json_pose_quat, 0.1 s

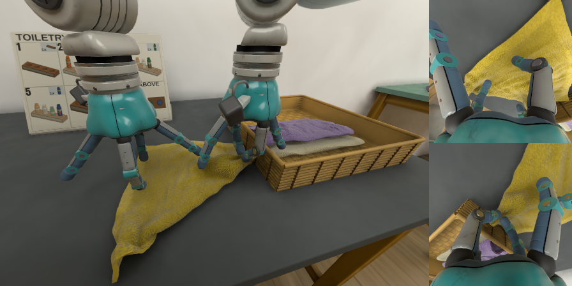R 387 2 51, -1 1 -100, 86 50 -1, 0, tips 0 -7 121, 75 0 122, 0 7 119, -83 0 119. L 332 167 43, 0 0 -100, 88 47 0, 53, tips 0 33 123, 97 0 108, 0 -33 123, -97 0 108. Base. Head 10 32. Camera 166 15 210, 83 15 -53, 17 -98 0
{"right": {"position": [0.387, 0.002, 0.051], "rotation": [0.008, -0.498, -0.867, 0.000], "gripper": 0.000, "thumb": [0.000, -0.007, 0.121], "index": [0.075, 0.000, 0.122], "middle": [0.000, 0.007, 0.119], "ring": [-0.083, 0.000, 0.119]}, "left": {"position": [0.332, 0.167, 0.043], "rotation": [0.002, -0.514, -0.858, -0.001], "gripper": 0.053, "thumb": [0.000, 0.033, 0.123], "index": [0.097, 0.000, 0.108], "middle": [0.000, -0.033, 0.123], "ring": [-0.097, 0.000, 0.108]}, "base": [0.000, 0.000, 0.000], "head": [0.175, 0.560]}

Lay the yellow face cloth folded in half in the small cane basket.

{"right": {"position": [0.387, 0.003, 0.051], "thumb": [0.000, 0.018, 0.099], "middle": [0.000, -0.026, 0.087], "ring": [-0.084, 0.000, 0.118]}, "left": {"position": [0.332, 0.166, 0.025], "rotation": [0.001, -0.518, -0.855, -0.002], "thumb": [0.000, 0.034, 0.123], "index": [0.096, 0.000, 0.109], "ring": [-0.097, 0.000, 0.109]}}
